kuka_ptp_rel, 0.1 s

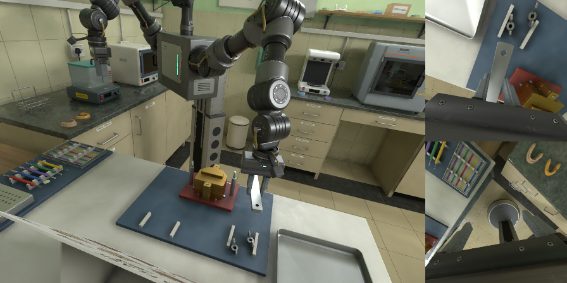R joints 145 -9 -130 99 -31 46 -157, 457 22 286, 0 0 -100, 0 -100 0, 110. L joints -3 124 -61 100 -23 25 -33, 204 729 99, 0 0 -100, 77 -64 0, 28. Torso joints 738. Base. Camera 626 1047 526, -54 -70 -48, -82 57 9

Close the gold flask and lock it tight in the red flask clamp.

R: PTP_REL {A1 -0.02, A2 -0.04, A3 -0.02, A4 -0.08, A5 0.00, A6 0.05, A7 -0.02}
L: PTP_REL {A1 1.18, A2 1.60, A3 1.53, A4 1.81, A5 -2.14, A6 0.45, A7 7.06}
L: GRIP(0.0)
